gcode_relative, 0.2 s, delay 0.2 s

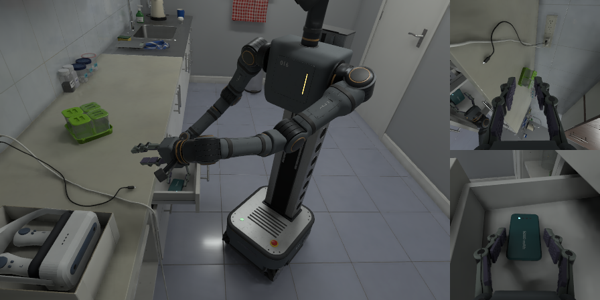R 441 -332 606, 69 45 -57, 55 -84 1, 71. L 707 -136 1033, 31 -86 -40, 30 -31 90, 36. Camera 1022 441 1537, -61 -51 -60, -67 74 6

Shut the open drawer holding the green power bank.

T1 G91 G1 X-12.0 Y11.7 Z44.7 A0.0 B0.2 C0.3 S31.1
